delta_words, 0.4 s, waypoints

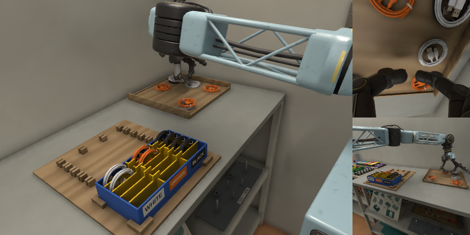R 33 414 1095, 27 96 6, 50 -20 85, 13, tips 0 -19 158, 30 125 157, 0 17 160, -30 125 157. Base. Camera 1339, -3 49 87, 100 5 0

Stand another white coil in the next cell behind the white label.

R right 1 down 8 away 32 tipaway 1 cw 7 tipright 1 open 1t500500500i500499500m500500500r500499501 B500500500
